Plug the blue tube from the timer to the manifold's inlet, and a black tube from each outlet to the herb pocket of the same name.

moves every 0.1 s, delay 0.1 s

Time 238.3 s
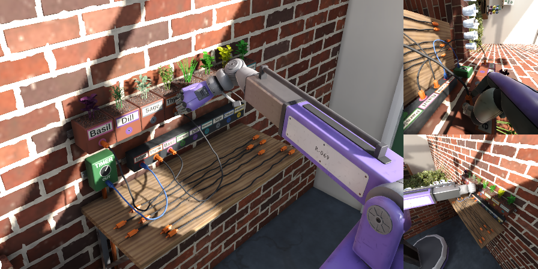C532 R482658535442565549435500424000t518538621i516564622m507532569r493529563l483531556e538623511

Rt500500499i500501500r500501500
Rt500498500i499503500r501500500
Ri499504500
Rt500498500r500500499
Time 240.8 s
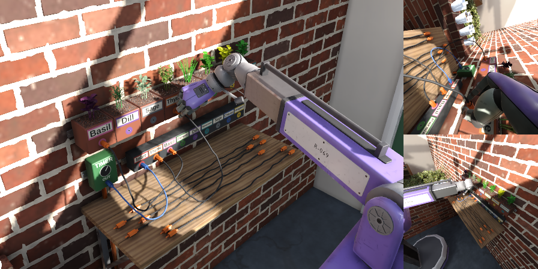C532 R486657531460579547423500436003t515532622i515565623m506536586r491531578l482532570e537618505

Rt500504500i500497500
Rt500504500i500496499
Rt501504500i501495499
Rt500505500
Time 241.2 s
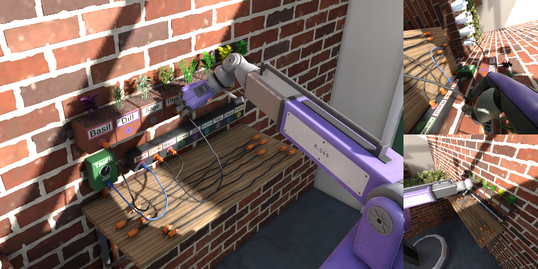C532 R486657531460579547423500436000t515537622i516561622m506536586r491531578l482532570e537618505

Rt500505500i499507501
Rt500505500
Rt500504498i499503500r500500499
Rt500506497i500497499m500498496r500499496l500500498
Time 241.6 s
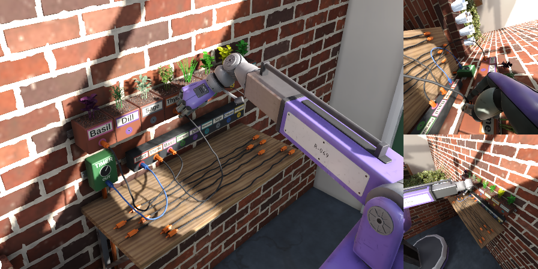C532 R486657531460579547423500436000t515540623i515566623m506537587r491531578l482532570e537618505

Rt500503499i500499500m500499500r500500499l500501501
Rt499503500
hold
Ri500498500
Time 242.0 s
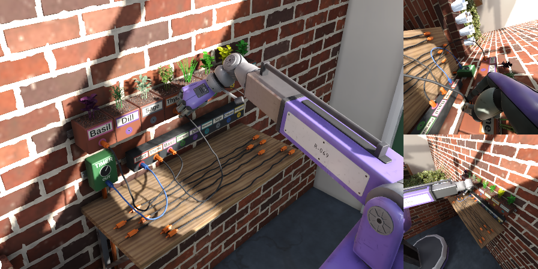C532 R486657531460579547423500436000t515540623i515565623m506537587r491531578l482532570e537618505

Ri501496499l500500501
Ri501495499
Ri500498500
Ri499502501
hold
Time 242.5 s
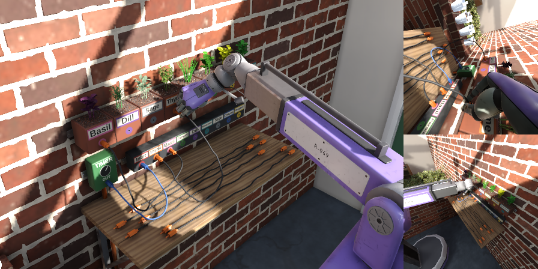C532 R486657531460579547423500436000t515540623i516562622m506537587r491531578l482532570e537618505

Ri500499500
Ri501496499
Ri501495499
hold
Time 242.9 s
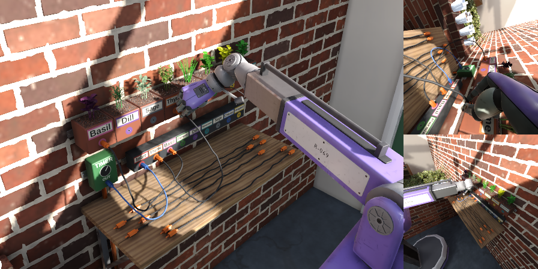C532 R486657531460579547423500436000t515540623i516562622m506537587r491531578l482532570e537618505

Rt500507497
Rt501515493i501490497m500498496r500499496l501499497
Rl502499496
Rt501511495i501493498m500498496r500499496
R500498500t501511495i501493498m501498496r500499496l502500496
R499497501t501512495i501492498m501498496r500499496l501499496
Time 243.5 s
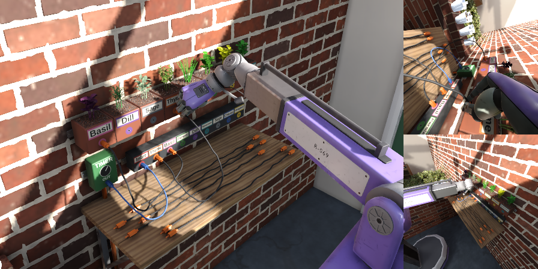C532 R486657531460579547423500436000t516542622i516560621m506536584r492530575l483531566e537618505

R498497504m500498496r500499496
R497499506t501514495i502490498m500498496r500499496l501499496
R496500508t501516493i502488497m500498496r500499496l501500496
R495500509t500518492i502485496m500499496r500499496
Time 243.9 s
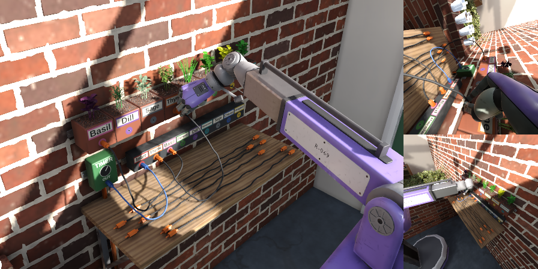C532 R486656531460579547423500436000t518542622i517560622m506535581r492529570l483530561e537617506

R494500510t499522490i502481494m500499496r500499496l500500498
R493501511t500524489i503479493m500499496r500500496l500500498
R492502512500501500500t500525488i503479492m501499496r500500496
R492503513m501499496l500501499
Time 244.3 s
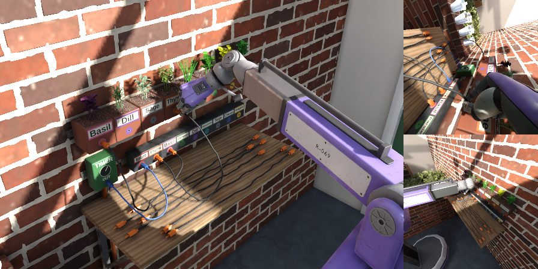C532 R485656532460579547424500435000t520542622i521559622m506534577r492528566l483530558e536617508

R493502511m500499496r500500497
Rm500499496
hold
Rm500499497
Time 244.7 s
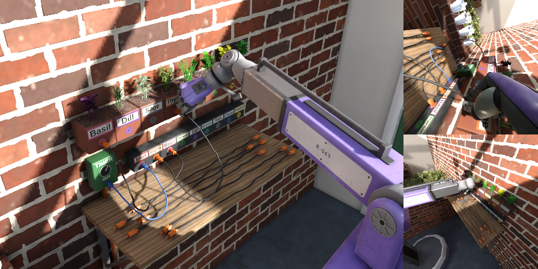C532 R485656533461580546424500435000t519543622i520559622m507533573r492528564l483531557e535617509

hold
hold
R495504510
R495504511
hold
